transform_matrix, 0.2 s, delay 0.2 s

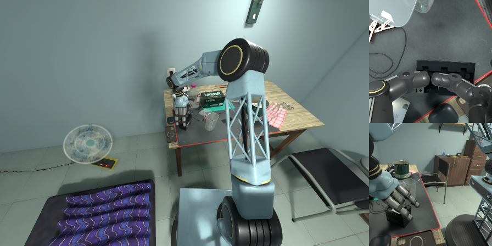R 688 206 839, -15 -31 -94, -91 42 1, 1, tips 0 -13 158, 30 108 170, 0 11 160, -30 108 169. Base. Head 2 48. Camera 19 206 1497, 67 2 -74, 3 -100 0
matrix: -0.388 -0.909 -0.153 0.688 -0.856 0.416 -0.305 0.206 0.341 0.012 -0.940 0.839; gripper: 0.001; thumb: 0.000 -0.013 0.158; index: 0.030 0.108 0.170; middle: 0.000 0.011 0.160; ring: -0.030 0.108 0.169
base: 0.000 0.000 0.000
head: 0.034 0.839

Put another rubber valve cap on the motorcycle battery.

matrix: -0.400 -0.910 -0.114 0.687 -0.883 0.415 -0.221 0.204 0.248 0.012 -0.969 0.838; gripper: 0.000; thumb: 0.000 -0.011 0.157; index: 0.030 0.108 0.169; middle: 0.000 0.008 0.158; ring: -0.030 0.108 0.170
head: 0.035 0.839
